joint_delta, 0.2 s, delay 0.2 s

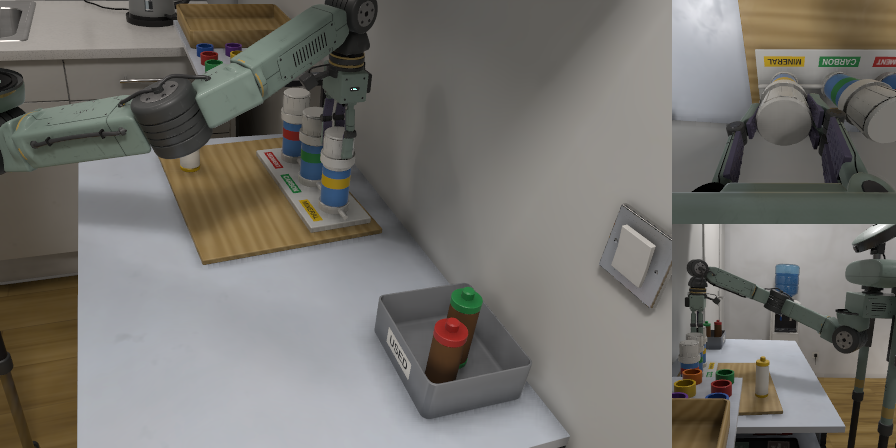R joints 42 106 -76 65 -81 109 -157, 822 -81 169, 0 0 -100, -7 100 0, 56. Torso joints 612. Base. Camera 424 -1065 652, 32 78 -53, 94 -33 8

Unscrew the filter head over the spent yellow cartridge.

R501499502503500501474492 B500500500
